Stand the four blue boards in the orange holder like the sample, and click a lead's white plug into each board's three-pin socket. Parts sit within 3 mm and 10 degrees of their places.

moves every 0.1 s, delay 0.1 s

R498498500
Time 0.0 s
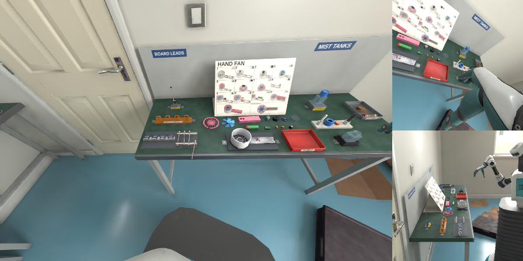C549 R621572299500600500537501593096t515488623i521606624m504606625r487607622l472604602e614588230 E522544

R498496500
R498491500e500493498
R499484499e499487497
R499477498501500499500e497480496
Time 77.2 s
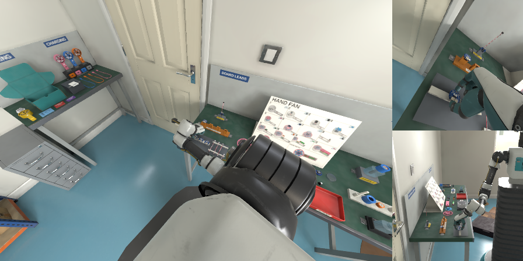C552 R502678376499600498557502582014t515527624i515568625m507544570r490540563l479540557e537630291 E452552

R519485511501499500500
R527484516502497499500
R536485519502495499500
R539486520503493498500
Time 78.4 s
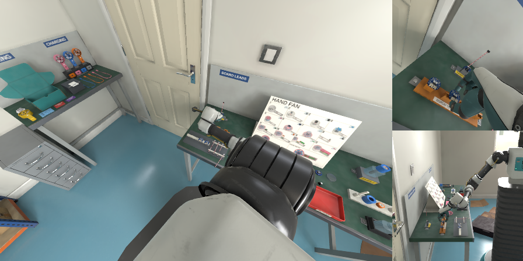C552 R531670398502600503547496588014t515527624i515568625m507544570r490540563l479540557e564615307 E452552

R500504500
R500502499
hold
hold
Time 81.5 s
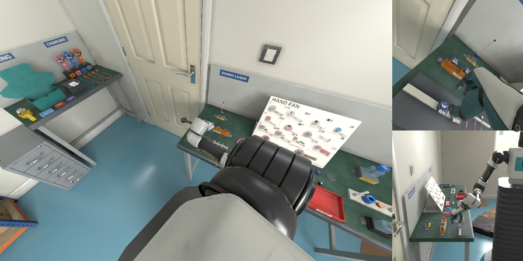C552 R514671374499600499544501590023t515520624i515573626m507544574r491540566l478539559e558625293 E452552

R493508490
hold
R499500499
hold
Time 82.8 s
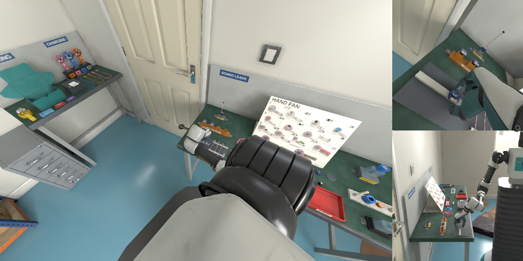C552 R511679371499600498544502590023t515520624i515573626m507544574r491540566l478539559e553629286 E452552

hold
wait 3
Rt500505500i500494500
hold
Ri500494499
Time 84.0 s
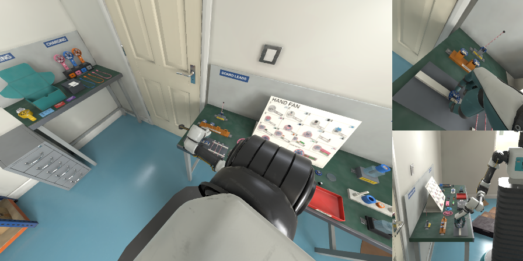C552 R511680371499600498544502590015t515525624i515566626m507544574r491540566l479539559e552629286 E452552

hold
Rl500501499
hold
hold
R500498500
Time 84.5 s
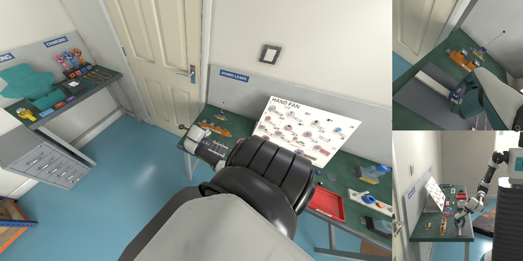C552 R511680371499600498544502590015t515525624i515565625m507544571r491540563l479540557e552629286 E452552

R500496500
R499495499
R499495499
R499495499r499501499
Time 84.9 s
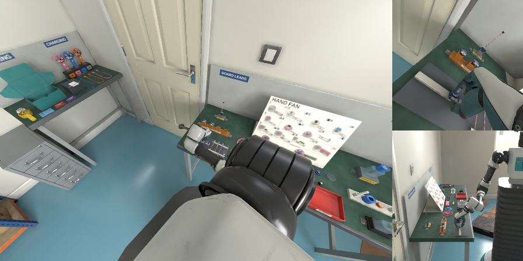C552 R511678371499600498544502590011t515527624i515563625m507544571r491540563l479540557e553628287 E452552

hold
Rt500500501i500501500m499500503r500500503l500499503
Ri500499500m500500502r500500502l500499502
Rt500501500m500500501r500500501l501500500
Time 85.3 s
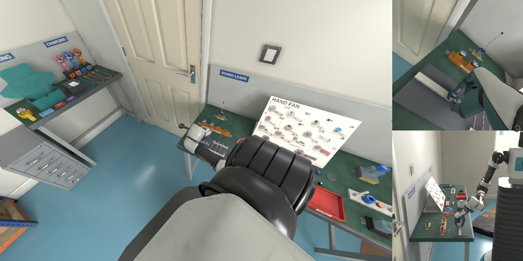C552 R511678371499600498544502590011t515527624i515563625m506543572r490540564l479539558e553628287 E452552

Rt500501500i499502500m500500502r500500502l500500501
hold
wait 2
Rt500492500i500508500
hold
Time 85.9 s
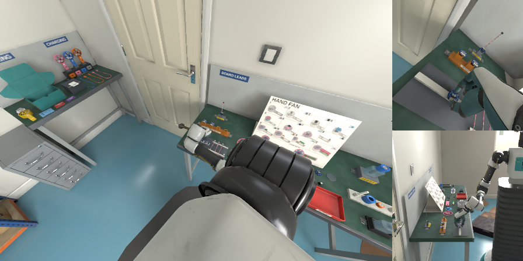C552 R511678371499600498544502590011t515528624i515565625m506543575r490540566l478539560e553628287 E452552

hold
hold
hold
hold
R499497500
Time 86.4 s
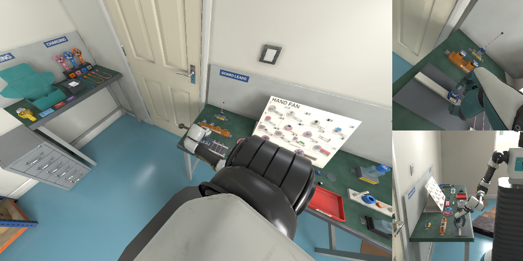C552 R511678371499600498544502590023t515520624i515573625m506543575r490540566l478539560e553628287 E452552

R499495500
R499492500
R500491499
R500492499499500499500
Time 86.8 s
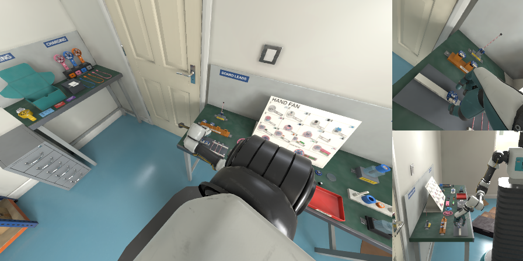C552 R511676371499600498544502590023t515520624i515573625m506543575r490540566l478539560e554628287 E452552

R499493499
hold
hold
hold
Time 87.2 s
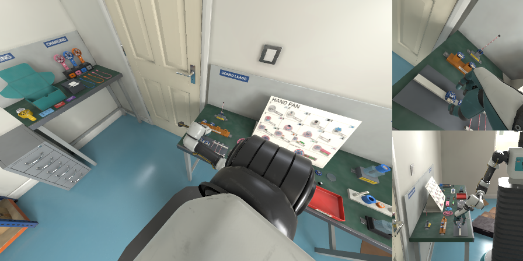C552 R511674371499600498544503590023t515520624i515573625m506543575r490540566l478539560e554628288 E452552

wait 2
R500501500
R500504500500499500500
R500507500
R499508500500499500500
R499508500
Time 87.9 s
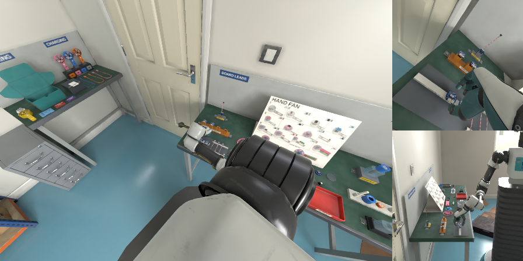C552 R511677371499600497543503590023t515520624i515573625m506543575r490540566l478539560e553628287 E452552

R499507500
R499504500
R499502500
hold
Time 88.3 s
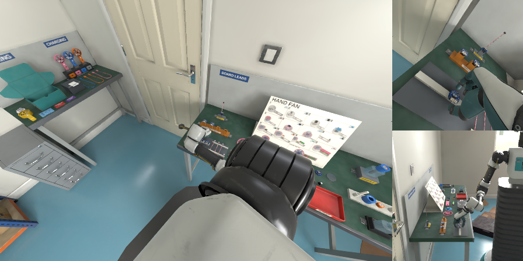C552 R511679371499600497543503590023t515520624i515573625m506543575r490540566l478539560e553628287 E452552

hold
R499499499
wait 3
Rt500505500i500496500
hold
Rt500505500
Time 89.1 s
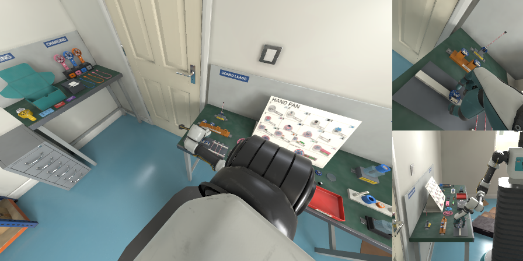C552 R511680371499600497543503590020t515523624i515571625m506543574r490540566l478539560e552628287 E452552

Rt500504500i500497500
Ri500497500
Ri500497500
Ri500499500m500500499r500500499l501500499
Rm500500498r500500498l501500498
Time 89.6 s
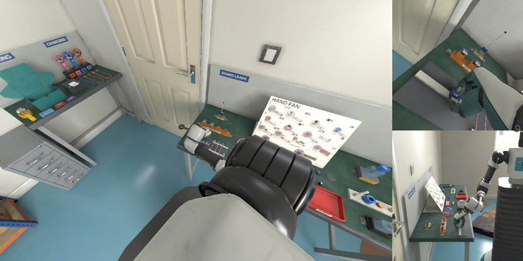C552 R511680371499600497543503590015t515526624i515568625m506543574r490540566l479539559e552628287 E452552

Rt500503499i500498499m500500497r500500497
Rl500500498
Ri500498500m500500498r500500498
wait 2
Rt500502500
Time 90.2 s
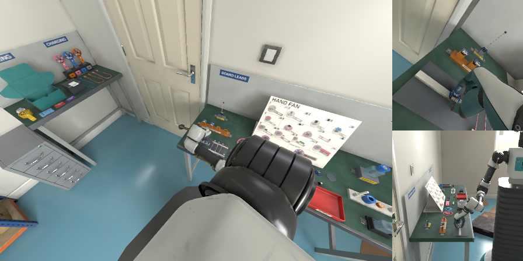C552 R511680371499600497543503590014t515527624i515569625m506543571r490540563l479539557e552628287 E452552

R500498499
R500496499
R499495500
R499494500
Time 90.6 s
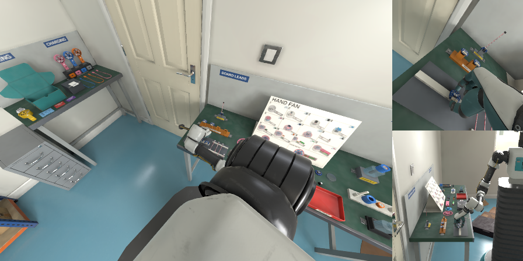C552 R511679371499600498543503590014t515527624i515568625m506543571r490540563l479539557e553628287 E452552

R499495499
hold
hold
hold
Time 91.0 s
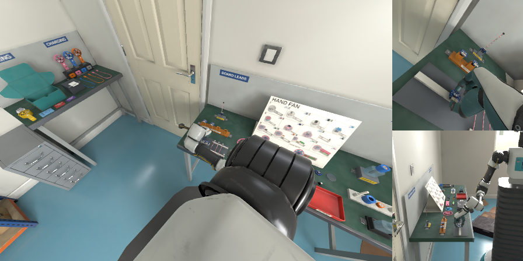C552 R511678371499600497543503590014t515527624i515568625m506543571r490540563l479539557e553628287 E452552

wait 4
R499498500
hold
hold
R503495503
R509490506
R520485511501500500500i500497499
R529484514501501500500
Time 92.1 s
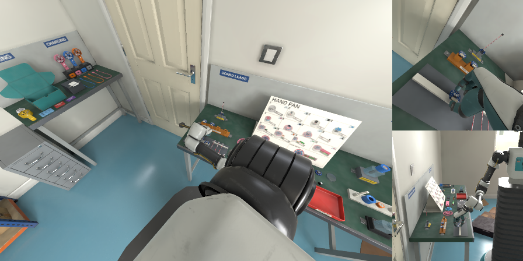C552 R510676372499600498543503590014t515527624i515568625m506543571r490540563l479539557e551627288 E452552

R538485517501502499500
R542487518502502499500
R542488518502502499500
R539490519501502499500
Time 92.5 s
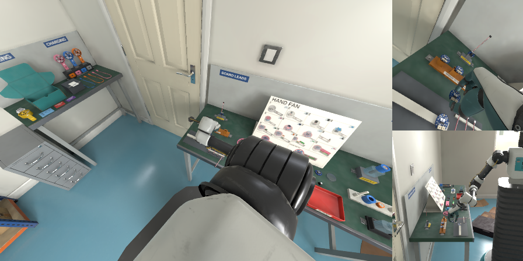C552 R529671380500600500545500589014t515527624i515568625m506543571r490540563l479539557e576612300 E452552

R531493522501502499500
R522497524
R513501521
R507503515
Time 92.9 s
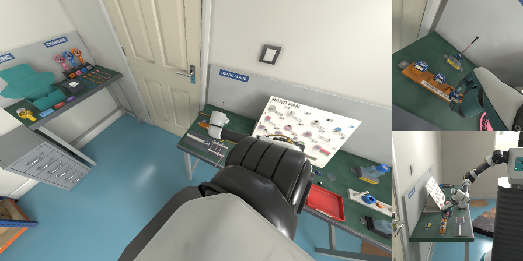C552 R540669388501600501547499589014t515527624i515568625m506543571r490540563l479539557e581603306 E452552

R503505507
R501506502
R500505500
hold
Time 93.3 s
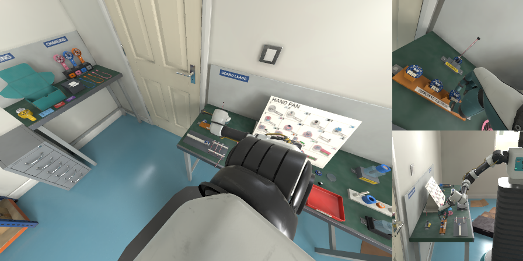C552 R543672392501600501547499589014t515527624i515568625m506543571r490540563l479539557e579605306 E452552

R499500500
hold
hold
hold
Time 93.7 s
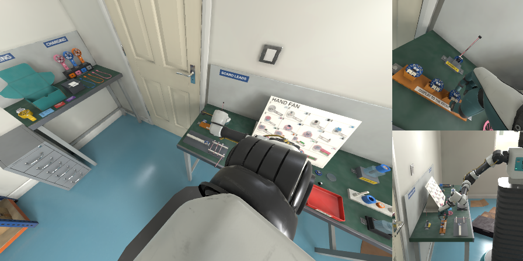C552 R543672392501600501547499589014t515527624i515568625m506543571r490540563l479539557e578606306 E452552

hold
Rt500501500i500499500
Rt500501500i500499500
Rt500498500i500502500
Rt500496500i500504500
Rt500496500i500504500
Rt500496500m500500501r500500501l500500501
Rt500497500m500500502r500500502l500500502
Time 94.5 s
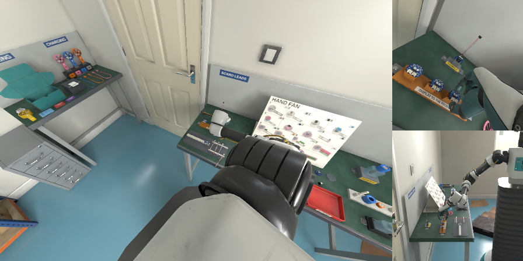C552 R543672392501600501547499589020t515523624i515572625m506543571r490540563l479539557e579606306 E452552

Rm500500503
Rr500500502l500500502
hold
Rm500500501
hold
R499496499
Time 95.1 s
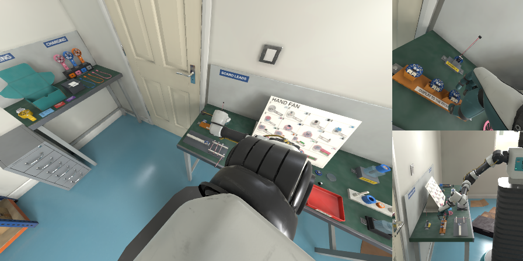C552 R543672392501600501547499589022t515521624i515573625m506543574r490540566l478539559e579606306 E452552

R499492499
R497489497
R494487493500499500500
R486490484499497500500
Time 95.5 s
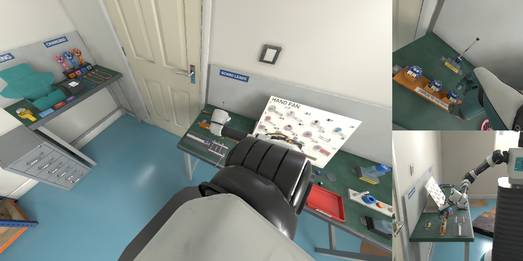C552 R542669391501600501546499589022t515521624i515573625m506543574r490540566l478539559e581603307 E452552

R476496473499495500500
R468502464499494500500
R465505460499493501500
R465506461498493501500
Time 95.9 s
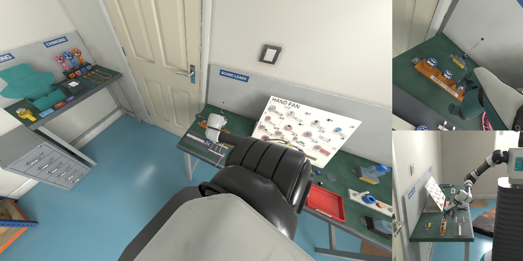C552 R532669380501600500540500592022t515521624i515573625m506543574r490540566l478539559e580606302 E452552

R468508464498493501500
R474509472499495501500
R484510481499497500500
R491507490
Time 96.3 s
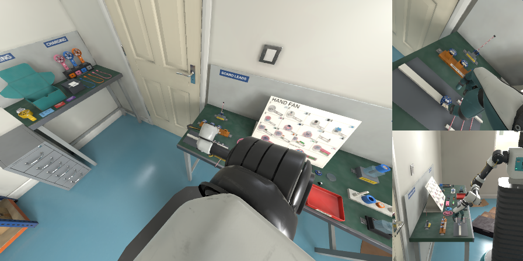C552 R521673367499600498533502594022t515521624i515573625m506543574r490540566l478539559e573618289 E452552

R496504496
hold
hold
hold
hold
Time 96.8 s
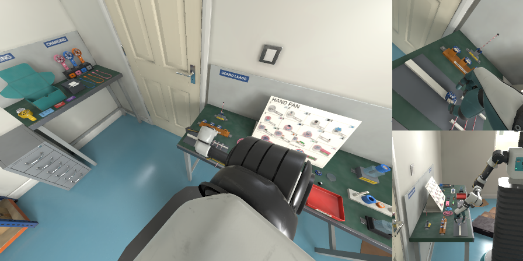C552 R520674366499600498532502595022t515521624i515573625m506543574r490540566l478539559e570621286 E452552

R500502500
R500506500
R500510500
R499510500
R499508500
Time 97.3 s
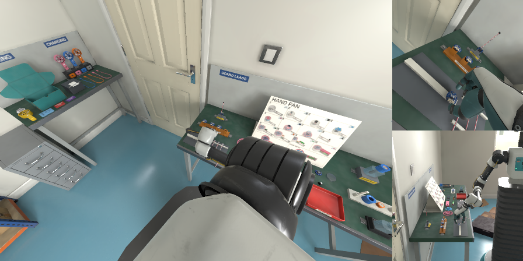C552 R521677366499600498532502595022t515521624i515573625m506543574r490540566l478539559e569622285 E452552

R499505500
R499502500
hold
hold
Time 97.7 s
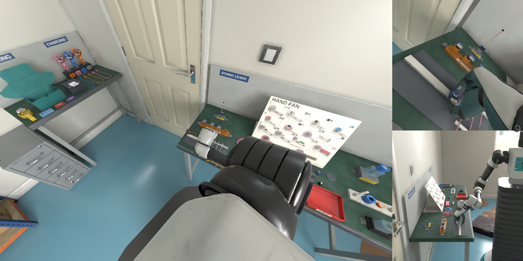C552 R521680366499600498532502595022t515521624i515573625m506543574r490540566l478539559e568623284 E452552

hold
hold
R499498499
hold
R499499499
R499499499
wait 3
Rt500505500i500496500
hold
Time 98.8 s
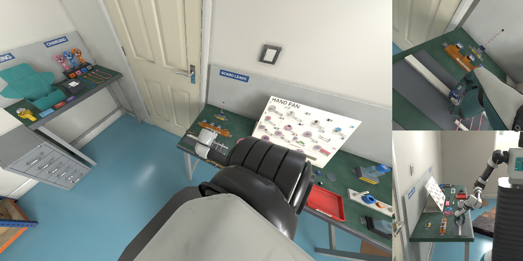C552 R521680366499600498532502595022t515521624i515573625m506543574r490540566l478539559e568623284 E452552

Rt500505500i500496500
Rt500504500i500495500
Ri500497500m500500499l501500499
Rm500500498r500500498l501500498
Rt500504499i500497499m500500497
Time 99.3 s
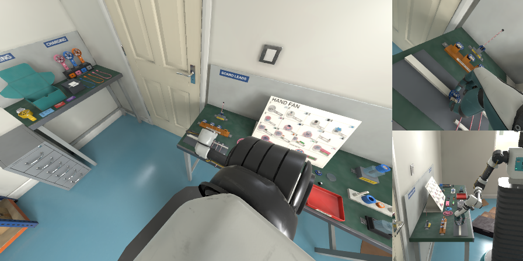C552 R521680366499600498532502595014t515526625i515568626m507543573r490540566l479539559e568623284 E452552

Ri500496499r500501498
Rl500500499
Rr500500499
Rm500500499
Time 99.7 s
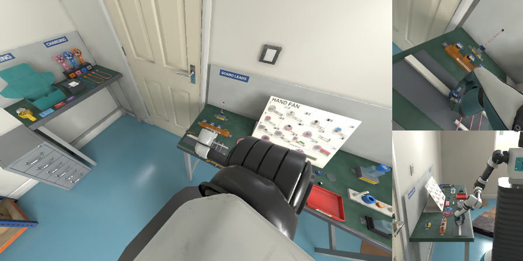C552 R521680366499600498532502595013t515527624i515567625m507543571r490540563l479539557e568623284 E452552

hold
R499498500
R499496500
R499495499
R499495499
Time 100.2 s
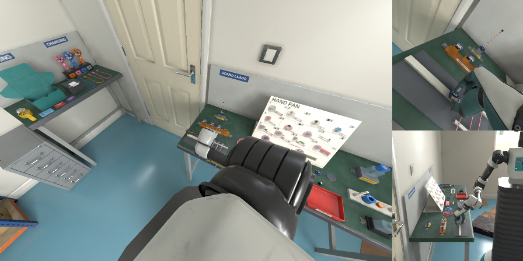C552 R520679366499600498532502595011t515529624i515565625m507543570r490540563l479539557e568623284 E452552

hold
R498497500t500498501i500502501m499500504r500500503l500500503
Rt500501500i500499500m500500503r500500502l500500502
R499498500m500501501r499500500l500501500
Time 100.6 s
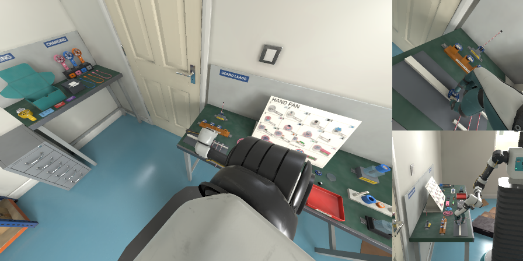C552 R520678366499600498532502595010t515529624i515566625m506543573r490540565l479539559e569622285 E452552

Rt500499500i500499500m500501502r500500501l500500501
Ri500501500
hold
hold
hold
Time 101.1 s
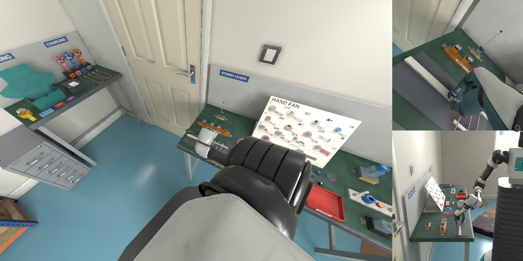C552 R521678366499600498532502595011t515528624i515566625m506544574r490540566l479539560e569622285 E452552

Rt500493500i499507500
Rt500492500
Ri500506500
hold
hold
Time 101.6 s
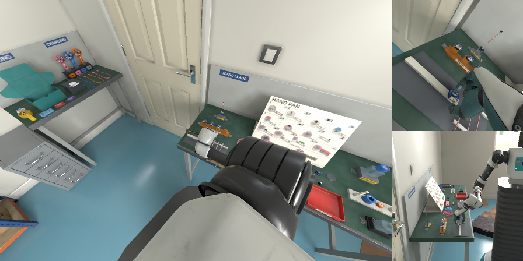C552 R521678366499600498532502595023t515521624i515573625m506544575r490540566l479539560e569622285 E452552

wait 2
R499497499
R499495499
R499492500
R499491500
R498491500
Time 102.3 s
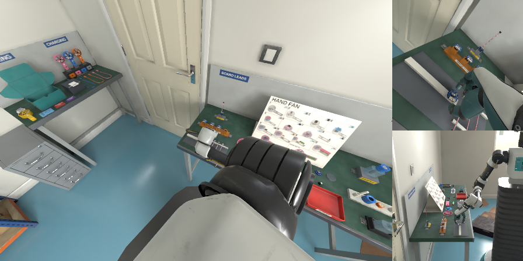C552 R521676366499600498532502595023t515521624i515573625m506544575r490540566l479539560e570621285 E452552

R499493499
hold
R499498500
hold
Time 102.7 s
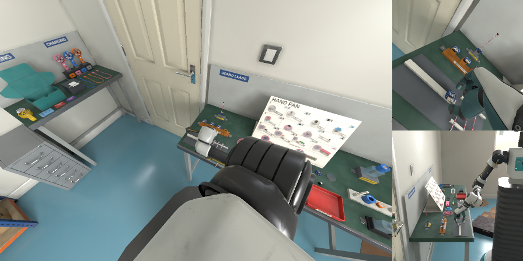C552 R521674365499600498532502595023t515521624i515573625m506544575r490540566l479539560e571621286 E452552

hold
hold
R499501500
R499504501500499500500
R499507502500498500500
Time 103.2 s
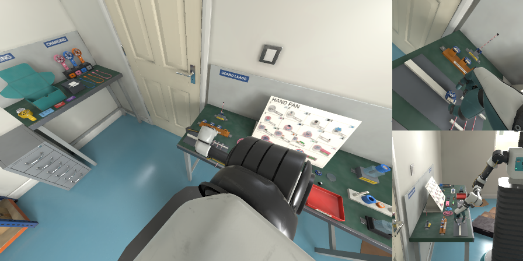C552 R520674366499600498532502595023t515521624i515573625m506544575r490540566l479539560e570621286 E452552

R500508502
R500508501500499500500
R499507500
R499505500
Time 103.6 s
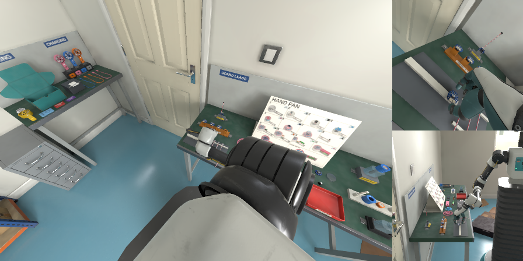C552 R521678366499600498530503595023t515521624i515573625m506544575r490540566l479539560e569622285 E452552

R499502500
R499501500
hold
hold
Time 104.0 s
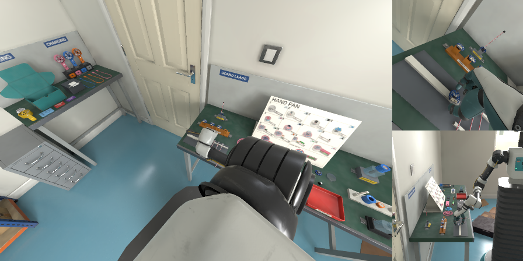C552 R521680367499600498530502595023t515521624i515573625m506544575r490540566l479539560e569622285 E452552

hold
hold
R499498500
R500498500
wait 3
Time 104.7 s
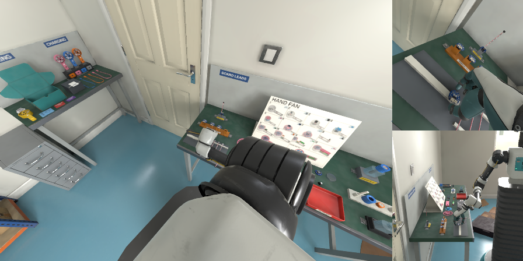C552 R521680367499600498530502595023t515521624i515573625m506544575r490540566l479539560e569622285 E452552

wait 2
Rt501505500i500496500
hold
Rt500505500
Rt500504500i500496500
hold
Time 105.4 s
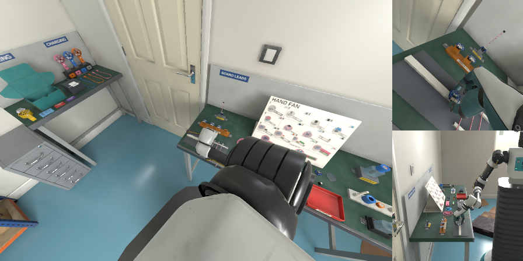C552 R521680367499600498530502595015t515526624i515569625m506544575r490540566l479539560e569622285 E452552

Rt500501500i500499500
Rm500500498r500500499l500500498
Rt500503499i500498499m500500497r500500498
Rm500500497r500500497l500500498
hold
Rt500502500i500498500m500500499l501501499
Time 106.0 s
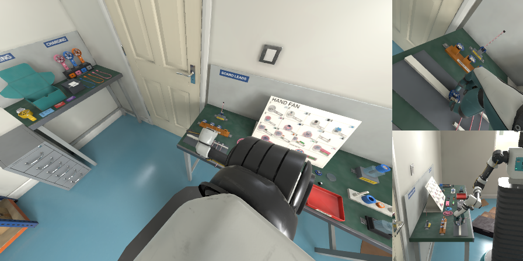C552 R521680367499600498530503595014t515527624i515568625m506544572r491540563l478539558e569622285 E452552

Rm500500499
hold
hold
R499498500
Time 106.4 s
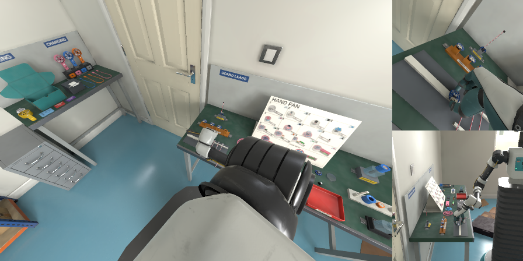C552 R521680367499600498530503595014t515527624i515568625m506544571r491540563l479540557e569622285 E452552

R499496500
R499495500
R499495500
R499495500t500502500i500498500
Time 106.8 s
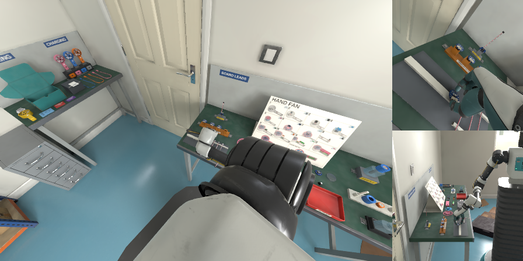C552 R521679367499600498530503595012t515528624i515567625m506544570r491540563l479540557e569622286 E452552

hold
R499498499i500499500m500500504r500500503l500499502
Rt500502500i500499500m500500502r500500502l500499501
Rt500498500m500500502r500500502l500500502
